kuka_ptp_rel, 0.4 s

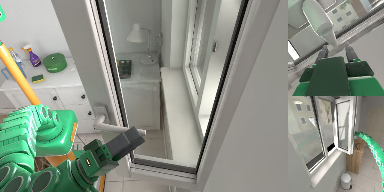R joints 73 18 -7 5 -68 -28 33, 670 -507 1512, 86 44 26, -7 -40 91, 57. Camera 707 -768 1906, -3 71 -71, 100 -2 -6

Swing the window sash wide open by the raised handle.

PTP_REL {A1 3.05, A2 -3.18, A3 0.98, A4 5.21, A5 1.11, A6 -2.13, A7 -9.72}
